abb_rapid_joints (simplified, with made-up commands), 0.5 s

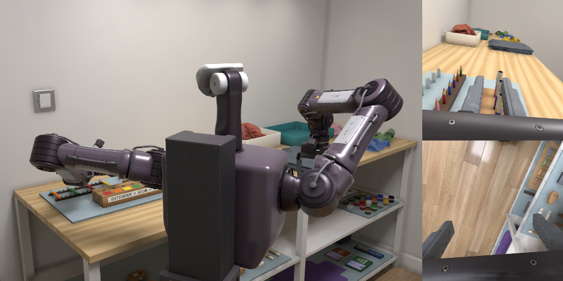R joints 142 25 -129 98 -72 43 153, 489 -150 141, 0 0 -100, 0 100 0, 110. L joints 68 124 -101 105 33 45 -83, 405 535 139, 91 -42 -5, -42 -91 5, 24. Torso joints 584. Base. Camera -923 -394 621, 88 40 -24, 41 -91 0
T_ROB_R: MoveAbsJ [141.7,25.0,-128.7,97.6,-72.1,43.4,153.5], v10, fine, tool0;
T_ROB_R: g_MoveTo 110.0;
T_ROB_L: MoveAbsJ [67.7,124.5,-101.4,104.8,32.9,44.5,-83.2], v10, fine, tool0;
T_ROB_L: g_MoveTo 24.2;
Set_torso [584.0];
Set_base [0.0,0.0,0.0];

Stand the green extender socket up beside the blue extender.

T_ROB_R: MoveAbsJ [141.6,25.0,-128.7,97.6,-72.1,43.4,153.4], v10, fine, tool0;
T_ROB_L: MoveAbsJ [53.1,128.6,-83.5,95.4,9.7,40.6,-66.2], v300, fine, tool0;
Set_base [0.0,-0.2,0.0];
